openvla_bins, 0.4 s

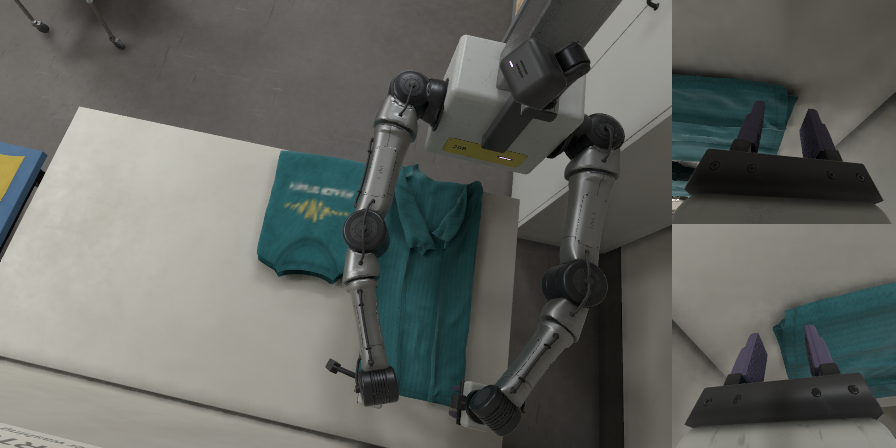R 81 390 1030, -3 32 95, 21 -92 32, 49. L 299 431 1015, -15 31 94, -21 92 -33, 46. Base. Camera 1138, 3 -34 -94

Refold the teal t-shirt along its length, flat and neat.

127 133 143 128 128 128 124 127 135 145 130 127 128 124 128 128 128
